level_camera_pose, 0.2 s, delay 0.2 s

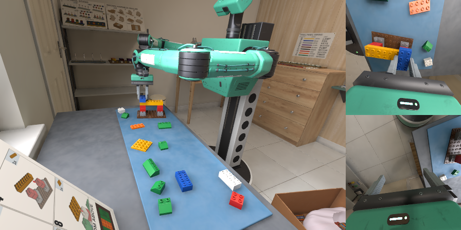R -176 209 1137, -1 100 1, 24 1 -97, 110. L -147 287 869, 1 100 -1, -99 0 -15, 30. Base. Camera 401, 3 40 91, 100 -6 0
R456552534499600501524501403110 L463572467501600499401500485030 B500500500

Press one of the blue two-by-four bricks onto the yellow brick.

R456552534499600501524502403110 L464572467500600499401500485018
